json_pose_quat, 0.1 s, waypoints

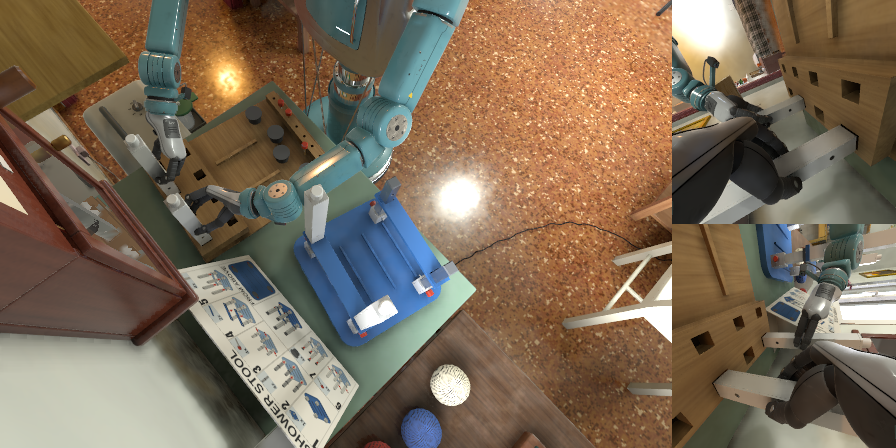R 710 19 909, 67 -10 -74, 15 99 0, 26, tips 15 26 124, 20 66 125, 4 67 125. L 731 173 908, 92 -12 -38, 13 99 1, 26, tips 16 -27 124, 21 -67 125, 4 -67 125. Base. Camera 738 549 1732, -27 -18 -95, -71 70 7
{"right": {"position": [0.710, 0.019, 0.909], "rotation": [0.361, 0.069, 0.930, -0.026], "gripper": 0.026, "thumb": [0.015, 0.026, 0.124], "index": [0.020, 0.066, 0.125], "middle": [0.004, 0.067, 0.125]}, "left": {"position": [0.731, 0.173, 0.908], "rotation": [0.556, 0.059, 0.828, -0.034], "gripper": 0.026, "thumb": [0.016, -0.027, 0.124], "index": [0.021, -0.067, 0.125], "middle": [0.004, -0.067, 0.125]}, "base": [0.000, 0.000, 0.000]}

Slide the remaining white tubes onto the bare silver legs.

{"right": {"position": [0.691, 0.019, 0.941], "rotation": [0.354, 0.061, 0.933, -0.024], "gripper": 0.011, "thumb": [0.017, 0.051, 0.116], "index": [0.020, 0.049, 0.120], "middle": [0.005, 0.058, 0.122]}, "left": {"position": [0.709, 0.170, 0.948], "rotation": [0.558, 0.058, 0.827, -0.039], "gripper": 0.011, "thumb": [0.017, -0.048, 0.117], "index": [0.020, -0.053, 0.121], "middle": [0.004, -0.059, 0.122]}, "base": [0.000, 0.001, 0.000]}
